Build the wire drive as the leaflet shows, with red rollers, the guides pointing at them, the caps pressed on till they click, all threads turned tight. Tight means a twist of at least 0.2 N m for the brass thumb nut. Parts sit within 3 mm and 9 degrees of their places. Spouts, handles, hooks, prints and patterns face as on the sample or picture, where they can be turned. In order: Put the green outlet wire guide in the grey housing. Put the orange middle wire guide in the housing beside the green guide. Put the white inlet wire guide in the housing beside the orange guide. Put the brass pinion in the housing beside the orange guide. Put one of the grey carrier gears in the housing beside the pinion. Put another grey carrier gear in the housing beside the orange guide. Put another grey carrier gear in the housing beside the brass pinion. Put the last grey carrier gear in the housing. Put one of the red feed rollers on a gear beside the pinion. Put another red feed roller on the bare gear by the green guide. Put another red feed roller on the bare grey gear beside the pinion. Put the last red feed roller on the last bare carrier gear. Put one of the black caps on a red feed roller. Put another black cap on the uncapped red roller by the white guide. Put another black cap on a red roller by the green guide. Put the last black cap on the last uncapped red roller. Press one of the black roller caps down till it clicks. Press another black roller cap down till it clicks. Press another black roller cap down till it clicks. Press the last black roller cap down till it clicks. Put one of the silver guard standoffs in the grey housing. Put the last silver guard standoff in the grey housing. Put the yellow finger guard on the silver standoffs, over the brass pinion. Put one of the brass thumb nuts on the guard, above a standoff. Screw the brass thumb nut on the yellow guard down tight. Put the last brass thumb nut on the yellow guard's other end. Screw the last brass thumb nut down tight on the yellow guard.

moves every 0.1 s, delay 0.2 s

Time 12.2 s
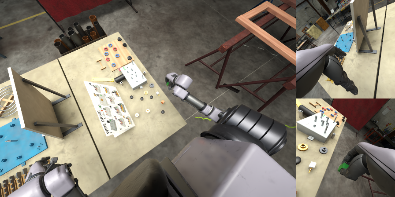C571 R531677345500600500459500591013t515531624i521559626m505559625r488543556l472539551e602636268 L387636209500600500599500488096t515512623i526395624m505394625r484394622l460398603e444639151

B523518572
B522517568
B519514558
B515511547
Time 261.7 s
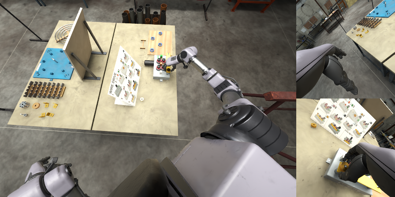C572 R543681373500600500401500516032t515523625i523570625m505570625r489540566l473538560e603621300 L388639213500600500598500482096t515512623i526395624m505394625r484394622l460398603e443641152

Rt500500499i500495500m500495500
Rt500499500i500495500m500498500
Rt501510498i500497499m500496498
Rt503527492i499490496m500490495r500500498l500500498
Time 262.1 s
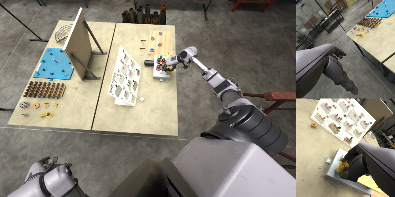C572 R543681373500600500401500516027t515523624i522566626m505566626r489540566l473538559e603621300 L388639213500600500598500482096t515512623i526395624m505394625r484394622l460398603e443641152

Rt504540483i499483493m500483492r500500497
R500500500500506500500t505541481i498480493m500481491r500500497l500500497
R499500501500517500500r500500497
R499500501500525500500r500500497l500500498
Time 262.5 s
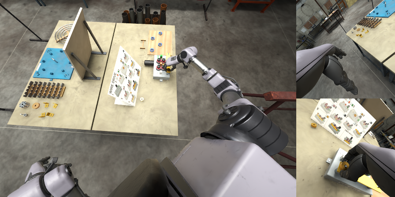C572 R544681373500600500402500519022t514528624i522565625m505565625r489540563l473538557e604621300 L388639213500600500598500482096t515512623i526395624m505394625r484394622l460398603e443641152

R499500501500529500500r500500497l500500498
R499500501500530500500r500500497l500500498
R499500501501529500500
R499500501501529500500r500501498l500501498
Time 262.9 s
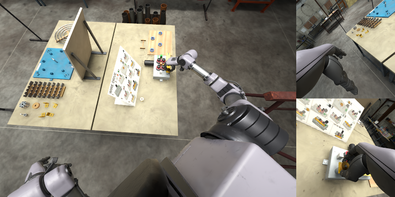C572 R543681373500600499416500555022t514528624i522565625m505565625r489540559l473538555e608623294 L388639213500600500598500482096t515512623i526395624m505394625r484394622l460398603e443641152

R499500501500529500500
R500500502500529500500
R500500502500529500500t509540482m500480491r500501499l500501498
R500499502500523499500
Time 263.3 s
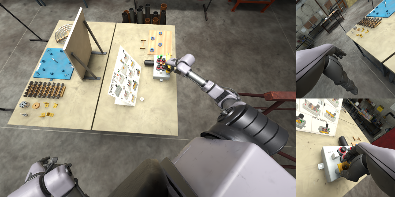C572 R543681373499600499446500584022t511528624i522564625m505565625r488541557l473539553e604630287 L388639213500600500598500482096t515512623i526395624m505394625r484394622l460398603e443641153

R500499502500512499500t511540481r500501499l500501499
R501500501
hold
Rt513540481r500501499
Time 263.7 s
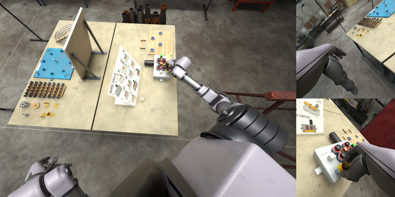C572 R543681374499600500464500593023t510527624i522564625m505566625r488542556l472540551e600634284 L388639213500600500598500482096t515512623i526395624m505394625r484394622l460398603e443641153

Rt507522493i499490497m500489496
Rt499500500i500499500m500499500r500499500
Ri500501500m500501500r500499501
Rt499500500
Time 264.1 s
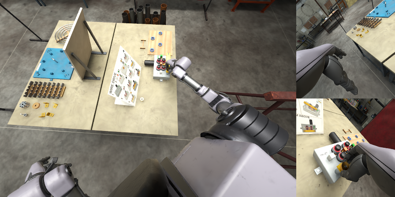C572 R543681374500600500464500593024t511526624i522565625m505566625r488543556l472540551e600634284 L388639213500600500598500482096t515512623i526395624m505394625r484394622l460398603e443641152

Ri500501500m500501500
Rt500500499i500501500m500501500
Rt500496499i500505500m500505500
Rt503493500i501509500m500507500r500499504l500499504
Rt504495501i501507500m500505500r500499505
Rt503499501i500502500m500502500r500499505l500499505
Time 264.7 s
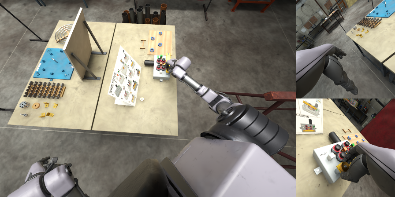C572 R543681374500600500464500593033t510522624i523570625m505570625r488542557l472540551e600634284 L388639213500600500598500482096t515512623i526395624m505394625r484394622l460398603e443641152

R500500500500490500500t502501500r500499505l500499504
R500500500500471500500i500498500m500499500r500499504l500499504
R501500500500457500500t501501500r500500503
R501500500500453500500
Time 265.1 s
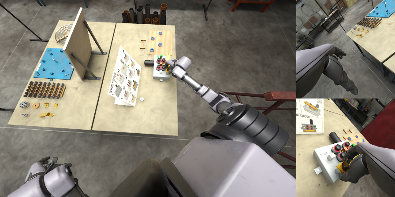C572 R543681374500600500454500589039t514520624i523574625m505573625r489540564l473538558e604631287 L388639213500600500598500482096t515512623i526395624m505394625r484394622l460398603e443641152

R500500499499451500500r500500501
R500500499499452500500
R499499499500462501500m500502501
R499499499500480502500
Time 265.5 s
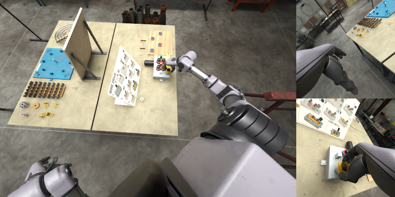C572 R543681374501600500408501540037t515520624i523573625m505572625r489540566l473538559e605622298 L388639213500600500598500482096t515512623i526395624m505394625r484394622l460398603e443641152

hold
R500500500499500500500
hold
Rm500499500
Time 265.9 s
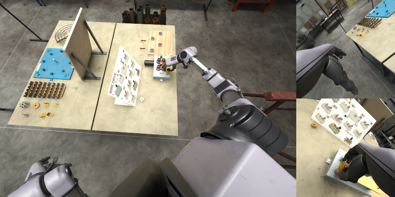C572 R543681373500600500401500515038t515520624i523573625m505574626r489540566l473538559e603622300 L388639213500600500598500482096t515512623i526395624m505394625r484394622l460398603e443641152

Rt500504500i500496500m500496500
Rt500505500i500495500m500494500
Rt500505500i500495500m500494500
R500500500t500499500i500495500m500494500
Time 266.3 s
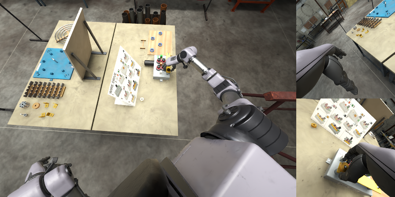C572 R543681373500600500401500516034t515522624i523571625m505571626r489540566l473538559e603622301 L388639213500600500598500482096t515512623i526395624m505394625r484394622l460398603e443641152

Rt500499500i500495500m500494500
Ri500495500m500494500
Ri499494500m500499499
Rt501510498i500496499m500495498
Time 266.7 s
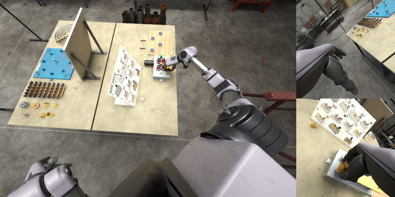C572 R543681373500600500401500516028t515522625i522565626m505564626r489540566l473538559e603622301 L388639213500600500598500482096t515512623i526395624m505394625r484394622l460398603e443641152

Rt502527492i499490496m500488494r500500497l500500498
Rt504538485i499483493m500482491
R501500500500506500500t502530490i499486495m500485493r500500497l500500497
R500500501500517500500i499486495r500500497
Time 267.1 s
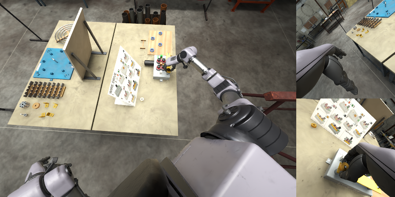C572 R543681373500600500401500516023t515525624i522563625m505563625r489540564l473538558e603622301 L388639213500600500598500482096t515512623i526395624m505394625r484394622l460398603e443641152

R500500501500526499500r500500497l500500498
R501500501500529499500t505531489i499486495m500483493r500500497l500500498
R501500502501529500500t508534487i499484494m500481491r500501497l500500498
R501500502501529500500t511538484i499483493m500479490l500501498
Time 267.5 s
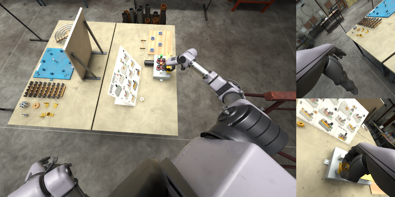C572 R543681373501600499411501545023t510525624i522562625m505564626r489540560l473538555e607623296 L388639213500600500598500482096t515512623i526395624m505394625r484394622l460398603e443641152

R501500502501530500500t513540483i499482493m500478489r500501498l500501498
R502500503500530500500t516540483i499483493m500477489r500501498l500501498
R503499503500530500500l500501498
R503499503500531499500t521540482i499485494r500501499
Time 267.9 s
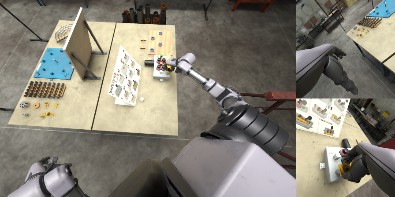C572 R542681373499600499436500577021t504526623i522559624m505564626r488542557l473539553e606628289 L388638213500600500598500482096t515512623i526395624m505394625r484394622l460398603e443641153

R504500503500525499500
R504500503500513499500t523541482r500501499l500501499
hold
Rt525541481m500477488
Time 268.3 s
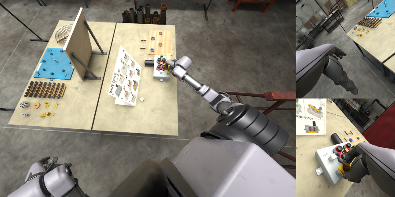C572 R542681374498600500462500592021t503526623i522559624m505564626r488543556l472540551e600634285 L388638213500600500598500482096t515512623i526395624m505394625r484394622l460398603e443641153

hold
Rt514523494i499492497m500488495
Rt499500500i500499500m500499500
Rt499500500i500501500m500501500
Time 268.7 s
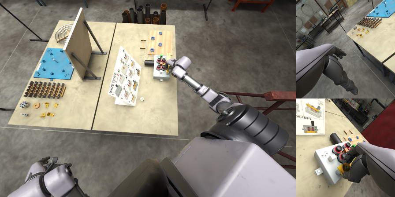C572 R542681374499600500462500592021t504526623i522559624m505564626r488543556l472540550e600634285 L388638213500600500598500482096t515512623i526395624m505394625r484394622l460398603e443641153

Rt501500500
Rt502500500i500502500m500501500
R504500501t501499500m500501500
R502500499500501499500t501496500i500503500m500504500r500500501l500500501
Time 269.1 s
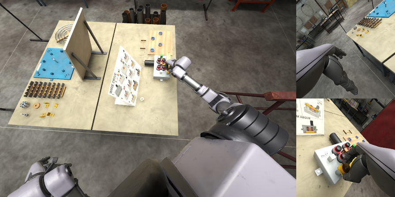C572 R543681374499600500463500593026t503524623i522563625m505566626r488543556l472540550e600634285 L388639213500600500598500482096t515512623i526395624m505394625r484394622l460398603e443641153

Rt506495501i501508500m500507500r500498505l500499504
Rt508496501i501511500r500499505
Rt508499501r500499505l500499504
Rt506501500i500503500r500499505l500499504
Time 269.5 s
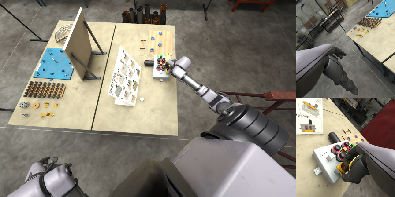C572 R543681374500600500464500593037t508519624i523571625m505572626r488542560l472539554e600634284 L388639213500600500598500482096t515512623i526395624m505394625r484394622l460398603e443641152

Ri500499500r500499505l500499504
R499495500t502501500r500499503l500499503
R499487500500499500500m500500499l500499502
R498482499500495500500r500500501
